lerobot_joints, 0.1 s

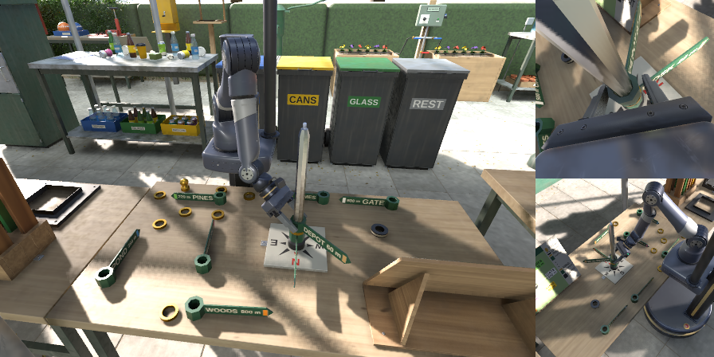R joints -25 56 107 124 40 19, 447 309 111, 29 72 -63, 92 -38 -1, 62. Torso joints 439. Base. Camera 1164 308 729, -84 -11 -54, -13 99 0
{"j1.pos": -24.7, "j2.pos": 55.8, "j3.pos": 107.1, "j4.pos": 123.7, "j5.pos": 39.5, "j6.pos": 19.2, "grip.pos": 56, "t1.pos": 438.9, "forward.pos": 0.0, "left.pos": 0.0, "turn_left.pos": 0.0}

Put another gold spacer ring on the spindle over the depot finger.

{"j1.pos": -23.4, "j2.pos": 52.7, "j3.pos": 109.5, "j4.pos": 121.5, "j5.pos": 39.5, "j6.pos": 20.4, "grip.pos": 56, "t1.pos": 438.9, "forward.pos": -0.1, "left.pos": 0.0, "turn_left.pos": 0.0}
